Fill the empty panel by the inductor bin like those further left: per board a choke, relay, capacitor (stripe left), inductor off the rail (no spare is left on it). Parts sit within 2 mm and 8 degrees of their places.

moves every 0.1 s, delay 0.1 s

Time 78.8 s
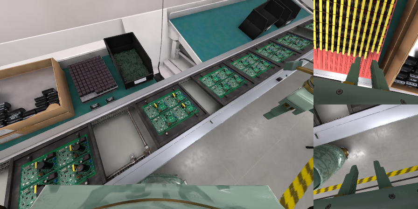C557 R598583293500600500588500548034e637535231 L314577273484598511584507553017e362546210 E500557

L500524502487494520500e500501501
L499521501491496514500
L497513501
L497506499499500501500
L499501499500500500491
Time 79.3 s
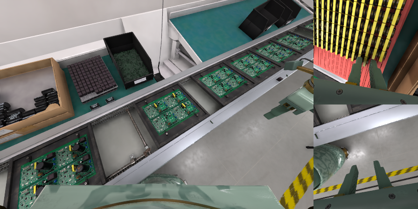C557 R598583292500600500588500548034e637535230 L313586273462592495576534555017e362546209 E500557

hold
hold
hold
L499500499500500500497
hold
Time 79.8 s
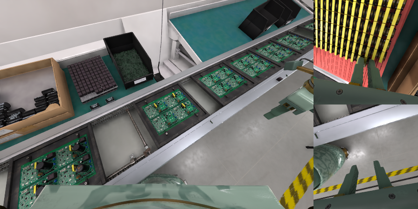C557 R598583292500600500588500548034e637535231 L313587274462592495576534555010e362546210 E500557

hold
L502502494
L505502490
L506503487
L505503488
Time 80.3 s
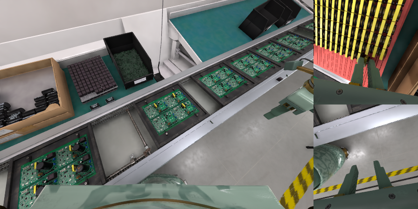C557 R598583292500600500588500548034e636535231 L314587272462593495576534555010e362546207 E500557

L503502492
L501501496499500500510
hold
L500500499500500500500
hold
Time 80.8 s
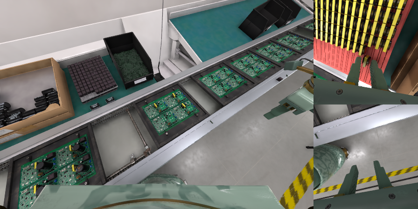C557 R598583292500600500588500548034e637535231 L316588269462592495576534555020e363547204 E500557

L500499500501500499500
L500499500503501495500
L500499499506502491500e501507500
L500498499508503488500
L500498499510503485500
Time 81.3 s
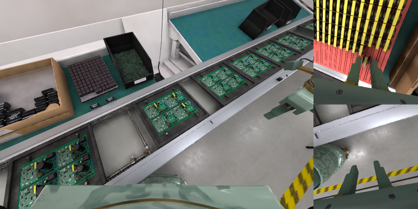C557 R598583292500600500588500548034e637535230 L316587268474596503581521555020e364549204 E500557

L500498500509503486500
L500498500508502489489
L500500500504501494500
L500502499501500498500
hold
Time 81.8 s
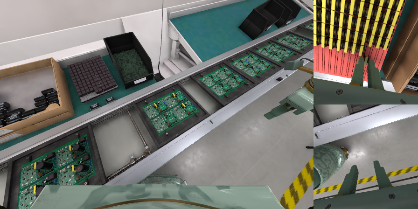C557 R598583292500600500588500548034e637535230 L316587268490599514584501554009e364550204 E500557

L500500500500500500500
L500500500500500500491
hold
hold
hold
L501492498
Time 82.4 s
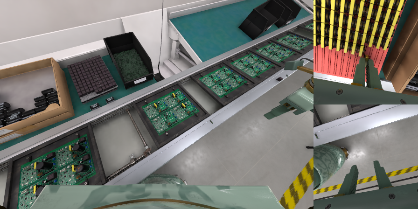C557 R598583292500600500588500548034e637535231 L316587268490599514584500554005e364550204 E500557

L503484495e501499497
L511480482e505502486
L519480468e511504472
L527488455e519505458
L533496449e526508452
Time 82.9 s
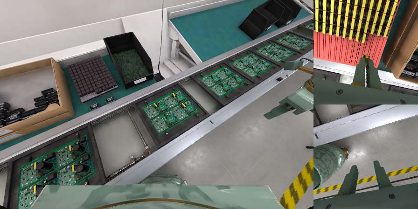C557 R598583292500600500588500548034e637535231 L321580261490598514584501554005e367550197 E500557

L542500451e533506450
L549502462e533502457
L556503484498501498500e526495467
L561503504498501497500e516491479
L564504515e507489490
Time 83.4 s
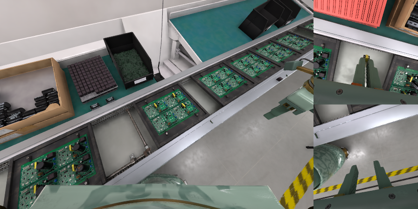C557 R598583293500600500588500548034e637535231 L347580241490599513585502553005e384552172 E500557

L561505521498500497500e496487501
L547504528
L533504534499501498500
L528505542499501498500e467485540
L530504550499500498500e463485554
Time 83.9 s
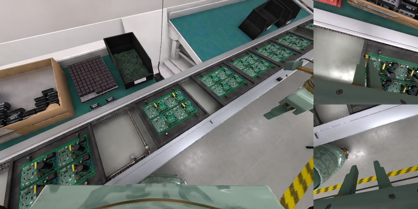C557 R598583292500600500588500548034e637535231 L371582253492599510585501553005e378545177 E500557

L539503557499500499500e462482570
L553504561499500499500e466481588
L570504559499501499500e476484604
L585504553499501498500e492488617
L596504540e512491620
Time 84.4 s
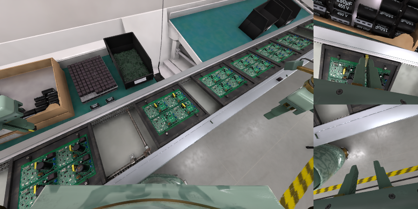C557 R598583292500600500588500548034e637535231 L401585286494600507585502552005e359535232 E500557

L600504524499500498500e533491616
L596503507
L587503494499501498500
L574504484499501498500
L563504480498500497500
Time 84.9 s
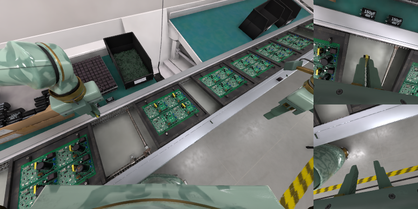C557 R598583292500600500588500548034e637535231 L447587293495600505586502552005e378530277 E500557

L555505483
L551505491498500498500
L555504504
L559504516499501498500e557496523
L562504522499501498500e557500518
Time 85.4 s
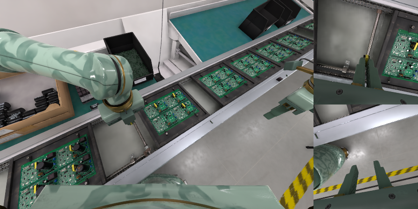C557 R598583292500600500588500548034e637535231 L477590288497600502586501552005e407527299 E500557

L559506522499500498500
L549516518499500498500
L537526514
L521527508
L506520502
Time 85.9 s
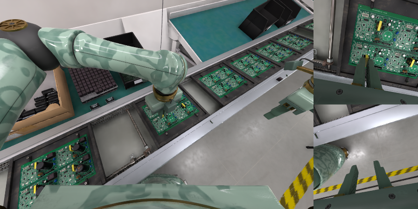C557 R598583292500600500588500548034e636535231 L507598298499600499586502551005e435534305 E500557

L500511500
L500503500
hold
hold
hold
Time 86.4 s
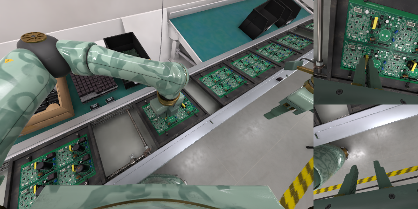C557 R598583292500600500588500548034e636535231 L507602299500600500586500551005e435536305 E500557

L499503500
L499506500
L499507500
L500506500500500499500
L500504500
L499502500
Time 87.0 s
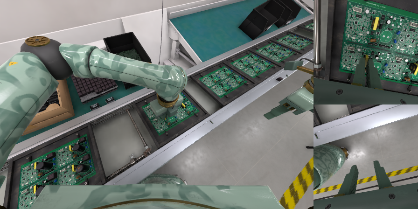C557 R598583292500600500588500548034e637535231 L507605299500600499586500551005e435538305 E500557

hold
L500501499e501504500
L501501498e502504500
hold
L500501498
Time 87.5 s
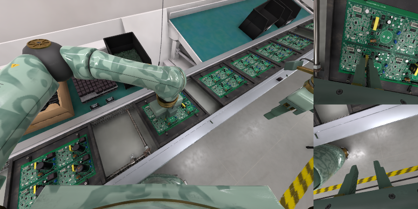C557 R598583292500600500588500548034e637535231 L507606299501600500586500551005e435539305 E500557

L499502499
hold
L500503499
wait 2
L500501499
L500499499
L499500500
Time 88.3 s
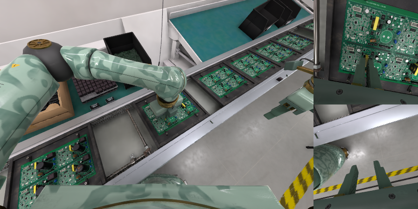C557 R598583292500600500588500548034e637535231 L507606299501600500586500551005e435539305 E500557

hold
hold
L500500499
L501500499
L501501498
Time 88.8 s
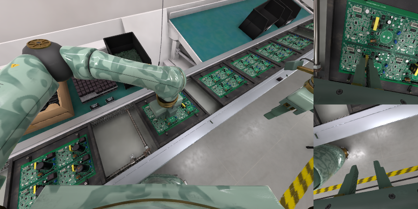C557 R598583292500600500588500548034e637535230 L507606299501600499586500551005e435539305 E500557

L500501498
L499501498
L499501499
L500501500
hold
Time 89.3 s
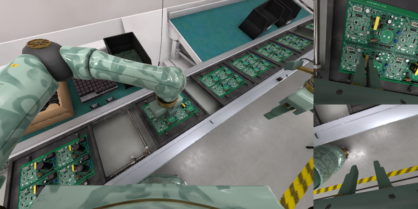C557 R598583292500600500588500548034e637535231 L507606299501600500586500551005e435539305 E500557

L501501501
hold
L500501500
L500502499
L499503499
hold
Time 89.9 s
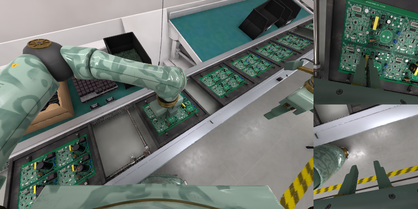C557 R598583292500600500588500548034e637535231 L507606299501600500586500551005e435539305 E500557

hold
L499501499
L499499499
L500499500
L501500500
hold
L499500499
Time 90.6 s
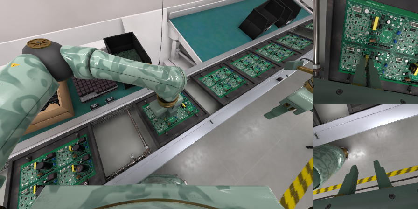C557 R598583292500600500588500548034e637535231 L507606299501600499586500551005e435539305 E500557

L498500499
L498500500
hold
L500500501
L501500500
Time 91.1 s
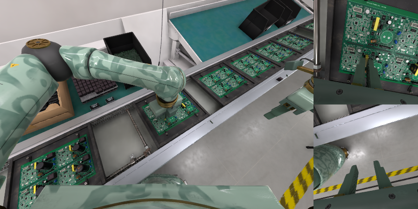C557 R598583292500600500588500548034e637535231 L507606299501600499586500551005e434539305 E500557

hold
L500501498
L500501497
hold
L499501499
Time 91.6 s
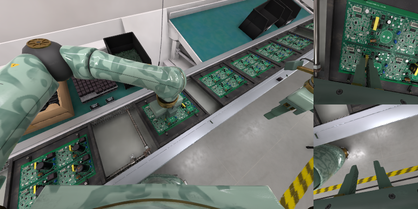C557 R598583292500600500588500548034e637535230 L507606299501600500586499551005e435539305 E500557

hold
L500503500
hold
hold
hold
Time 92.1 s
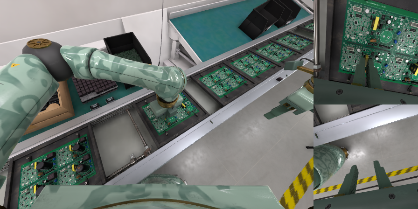C557 R598583292500600500588500548034e637535231 L507606299500600500586500551005e435539305 E500557

L500501500
L500499500
L499499500
L499500500
hold
L501500499
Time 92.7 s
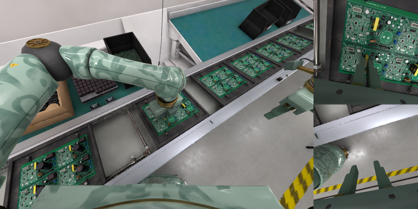C557 R598583292500600500588500548034e637535231 L507606299501600499586500551005e435539305 E500557

L501500498
hold
hold
L499500499
hold
L500500500
